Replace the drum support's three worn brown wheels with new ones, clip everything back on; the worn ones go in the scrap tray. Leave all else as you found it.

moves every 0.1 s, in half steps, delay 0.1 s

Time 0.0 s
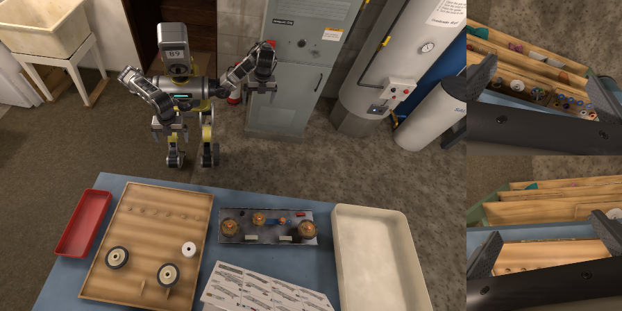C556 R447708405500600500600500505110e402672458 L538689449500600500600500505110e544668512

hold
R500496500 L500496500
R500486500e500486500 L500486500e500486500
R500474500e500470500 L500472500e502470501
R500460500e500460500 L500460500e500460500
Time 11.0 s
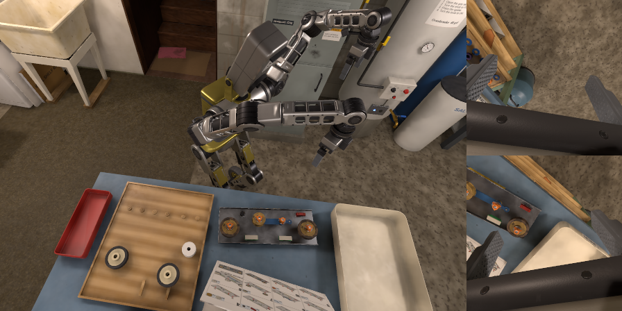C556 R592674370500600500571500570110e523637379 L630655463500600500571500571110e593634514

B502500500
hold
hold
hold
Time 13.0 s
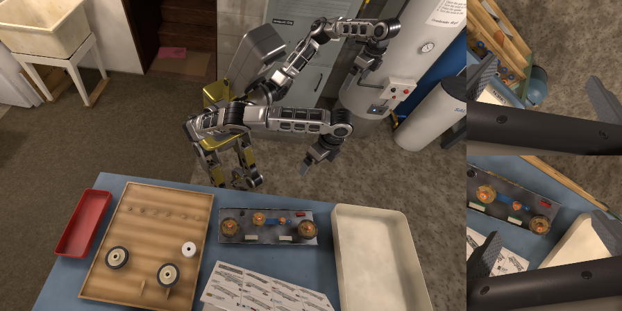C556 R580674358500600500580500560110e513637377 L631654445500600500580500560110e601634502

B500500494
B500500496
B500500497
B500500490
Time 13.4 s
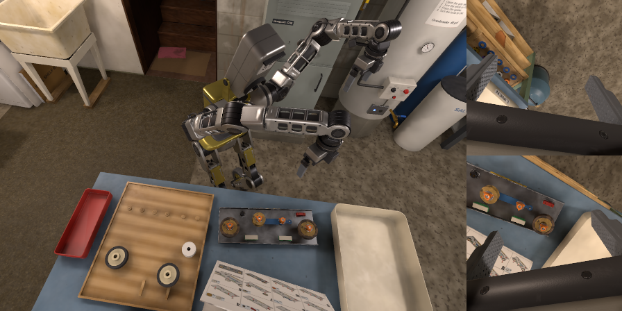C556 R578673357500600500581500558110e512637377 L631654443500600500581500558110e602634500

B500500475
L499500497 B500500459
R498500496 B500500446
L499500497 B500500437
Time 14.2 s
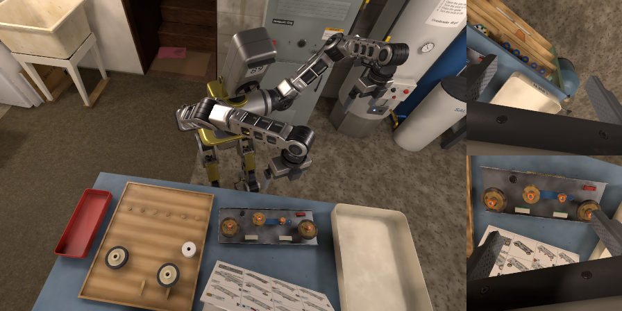C556 R548674341500600500595500532110e491637379 L623655408500600500595500533110e611634473

B500500465
R502500501 B500500482
hold
R504500500 L502500504
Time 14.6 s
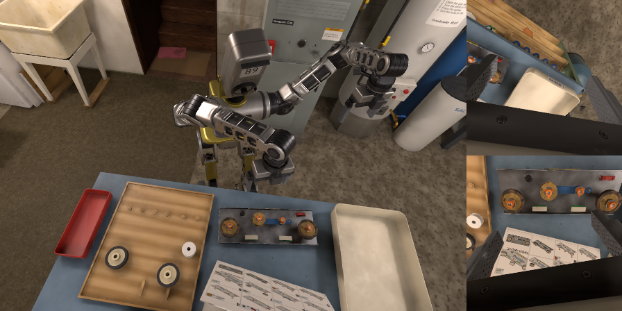C556 R537673338500600500597500523110e483637382 L619655398500600500597500524110e613634462

hold
R500500500
hold
hold
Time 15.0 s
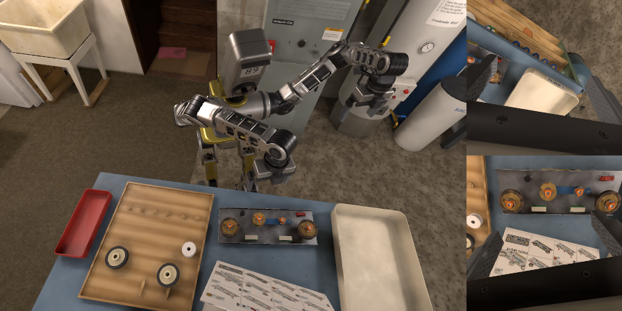C556 R538674339500600500597500524110e484637382 L619654399500600500597500524110e613634462

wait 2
R498502499500502500500
R497506498502506501500
R497510498501512503500
R494514498501516503500e491504492
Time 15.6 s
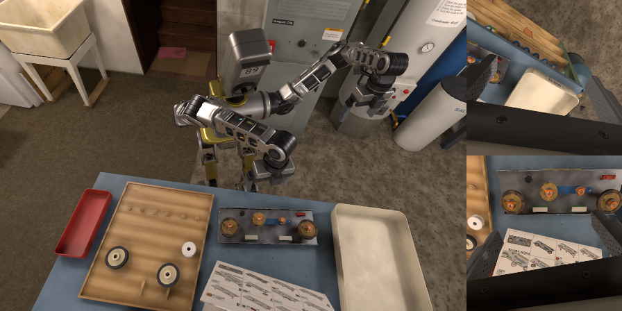C556 R538674338500600501598500520110e483637382 L619654399500600500597500524110e613634462

R492518497501520503500e487504487
R489522495501524503500e487504487
R489526495502528504500e487506487
R488528497501532506500e485508486
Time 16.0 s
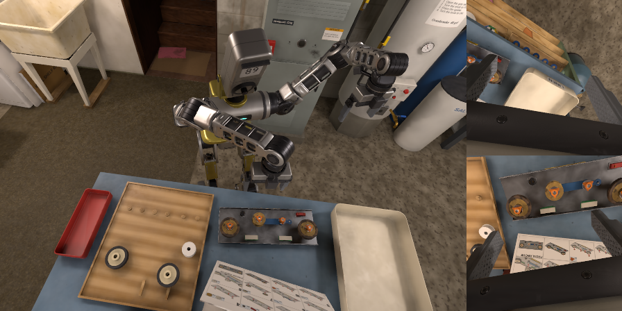C556 R536679338497600501600503504110e481638380 L619655399500600500597500524110e613634462

R486528496500536504500e484508485
R485532498498538506500e480510483
R485534498498540506500e478510482
R485536498497544505500e477512481
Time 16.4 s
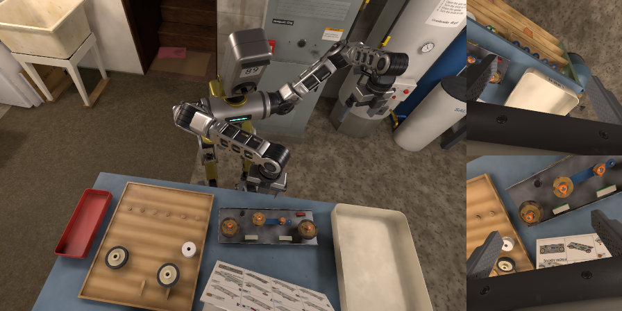C556 R533686337493600502597507476110e477640376 L619654399500600500597500524110e613634462

R484536499495546504500e474514481
R484536499493548503500e474514481
R486534500493550503500e475516480
R485534502492550502500e473518478
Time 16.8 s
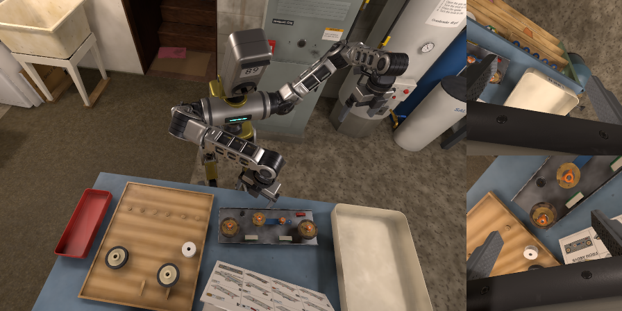C556 R529694337491600501581508443110e472643372 L619654399500600500597500524110e613634462

R486534503490552501500e471518479
R486532503489552498500e470518481
R489530502488552497500e470520481
R491528504487552494500e471522482
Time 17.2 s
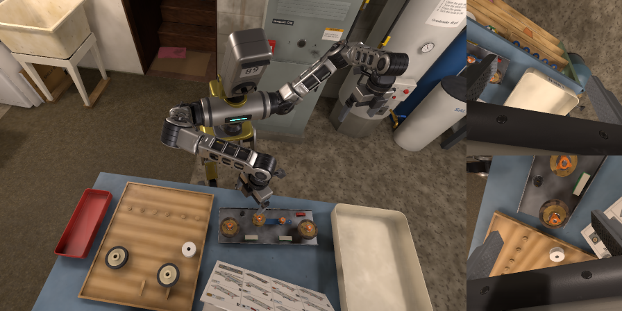C556 R526701337491600497553502415110e465647367 L619655399500600500597500524110e613634462

R492526505488554493500e470522484
R492524505488554490500e469524485
R494520506487552487500e468522487
R496518507488550485500e468522487
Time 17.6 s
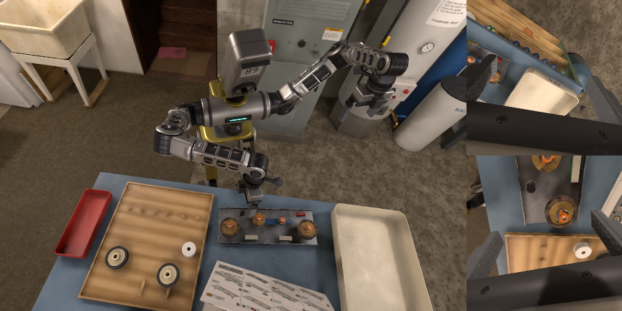C556 R524707338495599490515491402110e459652364 L619655399500600500597500524110e613634462

R497514505489550484500e470522488
R498512503490550482500e470524491
R498508503491548480500e472522492
R498506506491544480500e471520494
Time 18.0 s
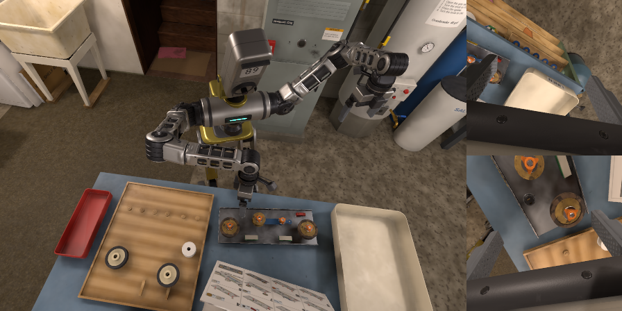C556 R524710339503598482475483405110e452657361 L619655399500600500597500524110e613634462

R500504507492542479500e473520495
R501502506495540478500e474520496
R500500504495536478500e476518497
R500500504497534479500
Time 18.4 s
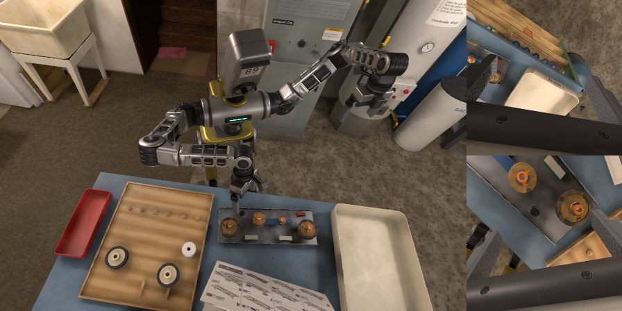C556 R524710340512596474444485419110e446661360 L619655399500600500597500524110e613634462

R500498504497530482500e482514498
R501498503497526482500
R501498503499524483500e485514498
R500496504500520486500
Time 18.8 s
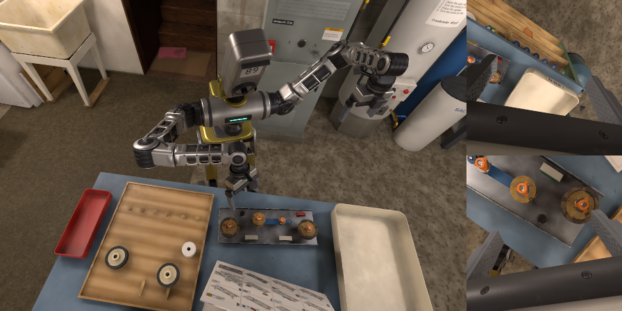C556 R524710341520593468426493434110e441664360 L619655399500600500597500524110e613634462

R501498503499516490500
R500498500498512492500e493506500
R499498502500508493500
hold
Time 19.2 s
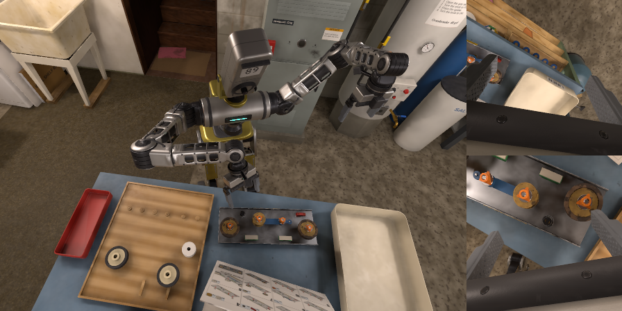C556 R524709342523591465418499443110e439666360 L619655399500600500597500524110e613634462

hold
hold
hold
L501500498498500499500
L502498497497500498500
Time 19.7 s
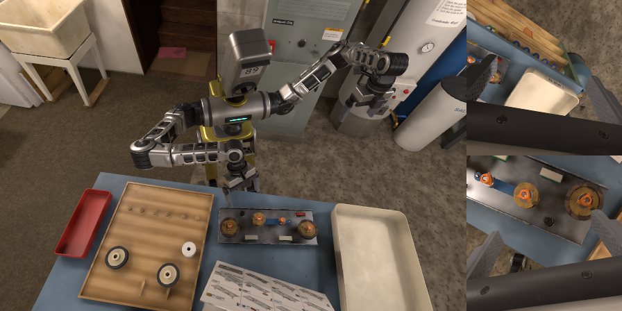C556 R524709342524591465418500443110e439666360 L619655399500600500597500524110e613634462

L505498496492498497500
L507498493488498497500
L510496492486498496500
L512492489483496494500
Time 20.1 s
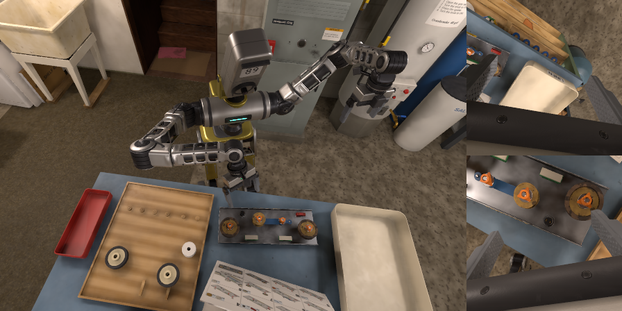C556 R524709342524591465418500443110e439666360 L620654397502600493597499525110e614634464

L513490487479496492500e496502521
L514488485478498491500e496502526
L517486485473496490500e500506526
L519482481470496491500e503510528
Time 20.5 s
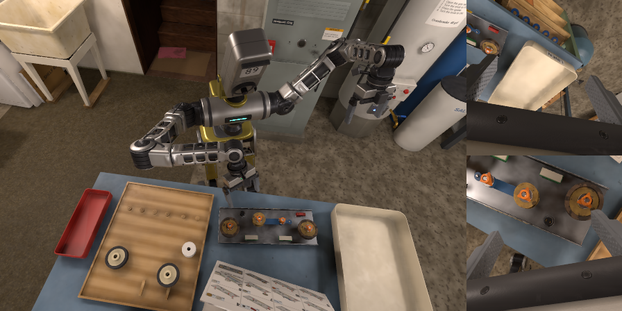C556 R524709342524591465418500443110e439666360 L623652394509597477596497528110e614635468

L520476480467498489500e503512528
L520470480464498486500e503514533
L520464480462498485500e503516533
L519456481460498484500e503518533
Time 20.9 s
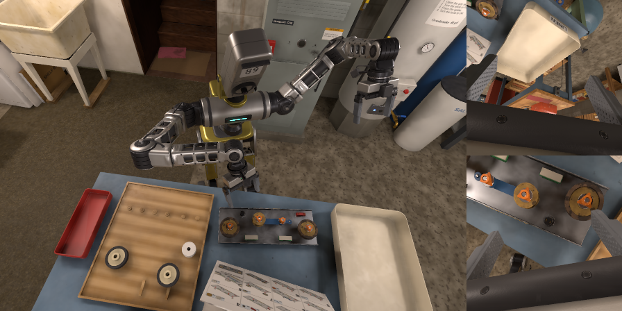C556 R524709342524591465418500443110e439666360 L628646390518586453595496531110e614638475

L518448483456500484500e504522535
L514440485451502483500e504526538
L510432488450502482500e505528536
L504424493449504480500e506530535
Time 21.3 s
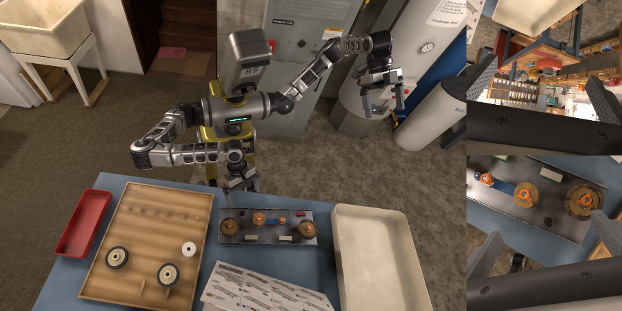C556 R524709342524591465418500443110e439666360 L631634386527562427595496532110e615643483

L497418501447506479500e507534538
L490412508445508479500e508536536
L491410514440506486500e509538531
L504422512441500500500e512538522
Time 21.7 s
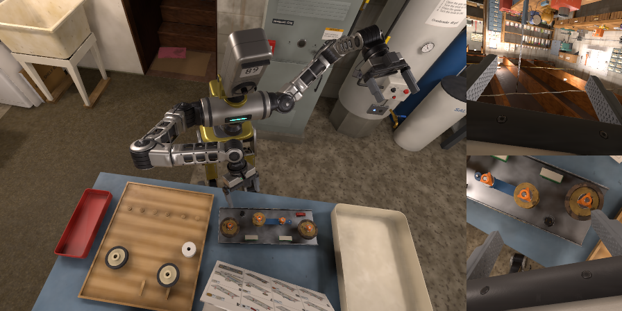C556 R524709342524591465418500443110e439666360 L630615387530522407595494530110e616650490

L519444507448496519500e514530511
L525462502454498528500e514524504
L523470501457500530500e512522503
L518472502457506530500
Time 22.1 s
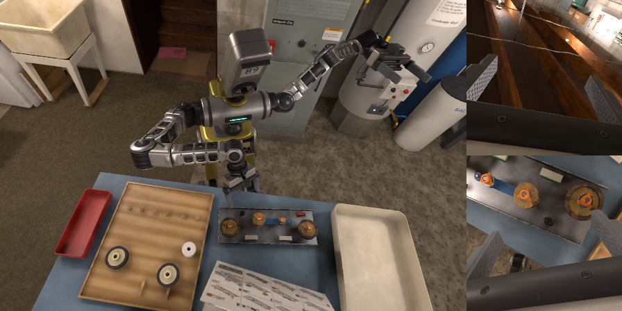C556 R524709342524591465418500443110e439666360 L634603388531490406594519529110e619656493

L509474501459512528500
L502478501461516528500e512520500
L493480500462520523500e512522500
L486482496471516501500e516522494
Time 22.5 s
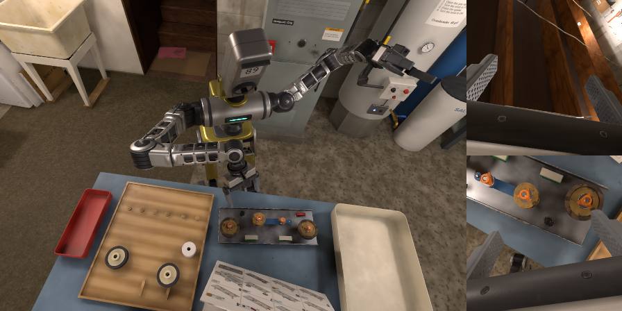C556 R524709342524591465418500443110e439666360 L636598388527467409589545510110e622661493

L485490486487498461500e519516486
L485496479499476426500e517510480
L484498476506460409500e518508476
L482498479507454403500e518508476
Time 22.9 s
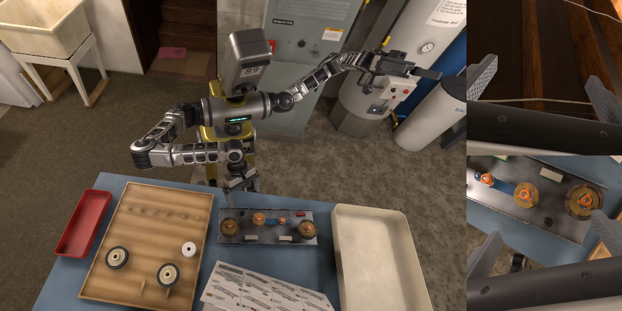C556 R524709342524591465418500443110e439666360 L632596385517452414598511513110e626665491

L480500480505454402500
L478502479503454402500
L475506480500452403500
L472508480500452403500
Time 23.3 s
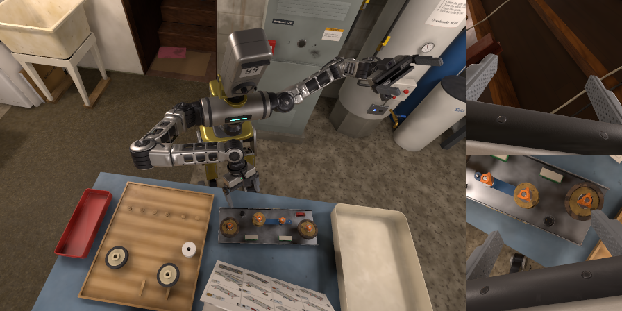C556 R524709342524591465418500443110e439666360 L627596380509445417568443545110e629667486

L468510482497454404500
L453514489494466409500
L425522502497494422500
L404534517506522442500
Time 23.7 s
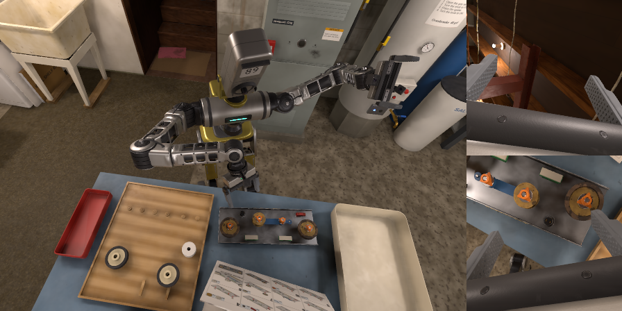C556 R524709342524591465418500443110e439666360 L618599377491442419501419558110e633670481

L406552521514534455500e511536498
L437574505521530463500e517546485
L481590474521518471500e522552469
L502592452515510476500e523550456
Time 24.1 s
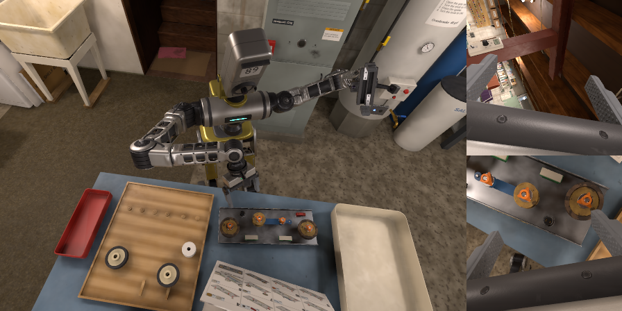C556 R524709342524591465418500443110e439666360 L601612379457460419484415550110e635678480

L500592441512510477500e522542450
L484590440511510476500e516534444
L469590440512512474500e513532442
Re500500500 L457592440514514471500e511522438
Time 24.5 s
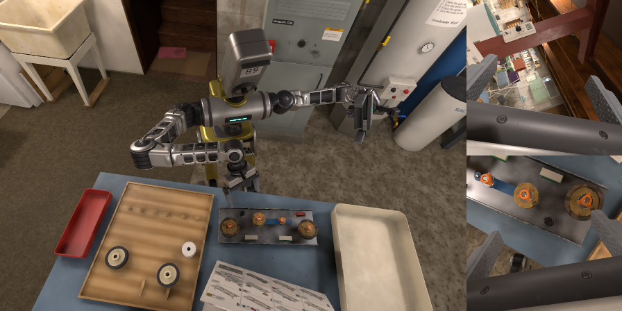C556 R524709342524591465418500443110e439666360 L599632366445477420471415545110e640688469

L450590445513514468500e509514437
Re500502500 L440588448512516463500e505504437
L438590452512518463500e503500438
Re500500500 L439584462512518463500e499494442
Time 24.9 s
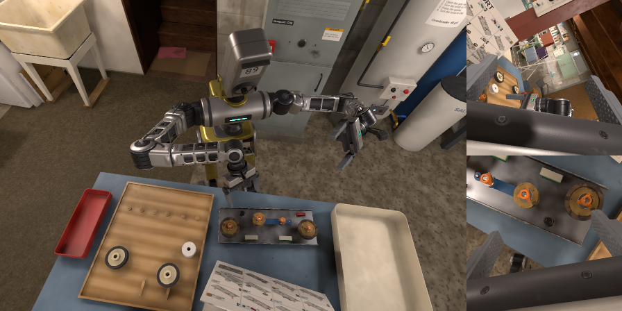C556 R524709342524591465418500443110e439666360 L587652354433500426455421541110e642691455

L440586467510516461500e495488447
Re499498502 L443582474510516459500e494484449
L448580477510516459500e492482450
L458576481507516459500e489478453
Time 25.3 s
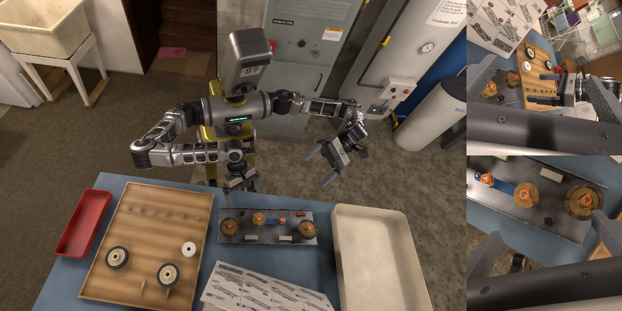C556 R524709342524591465418500443110e439666360 L574671347428527437438434543110e641689443

L465572485507514459500e490474460
L470568491507514459500e487470461
L477564492506512461500e486470465
L485558490505512463500e485474464
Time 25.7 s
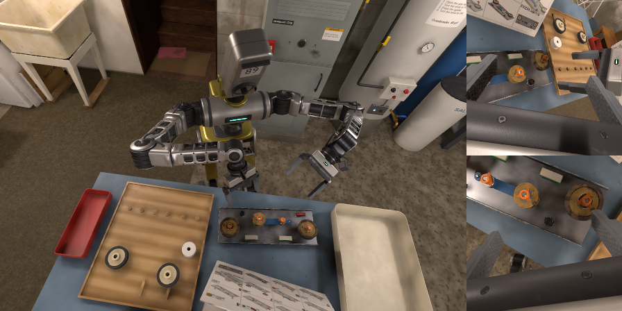C556 R524709342524591465418500443110e439666360 L567687344433552446425454548110e638683433

L492554495506510464500e486476470
L498548496505508465500e485472474
L502542497504508467500e487472480
L507538497503508469500e486474481
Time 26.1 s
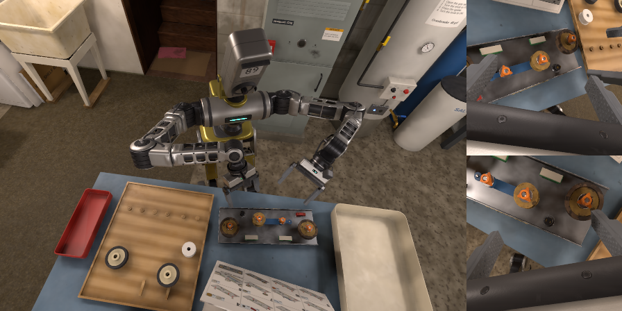C556 R524709342524591465418500443110e439666360 L565698343446570453419473553110e635678426

L509532496504506472500e486478481
L511526498502506475500e488480485
L511524498502504478500e490482489
L510520499503504481500e489480491
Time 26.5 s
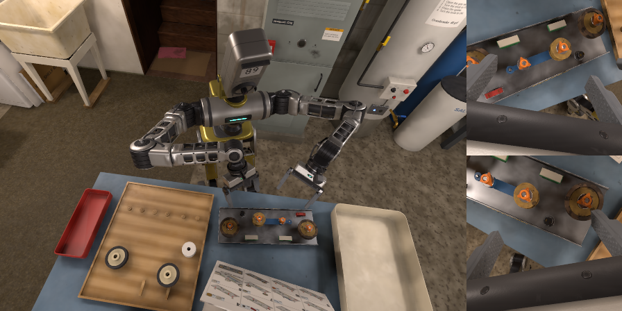C556 R524709342524591465418500443110e439666360 L567705342460581457418489556110e632673423

L508514498501504484500
L508510498501502487500
L507508500502500489500
L506504499502500494500
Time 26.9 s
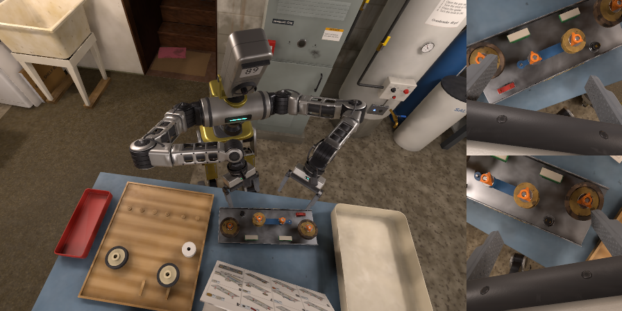C556 R524709342524591465418500443110e439666360 L569709342469586459419498558110e630670421

hold
hold
hold
R500500500500500500460 L494512494497504501460
R503502499500500500460 L486526484496510502460
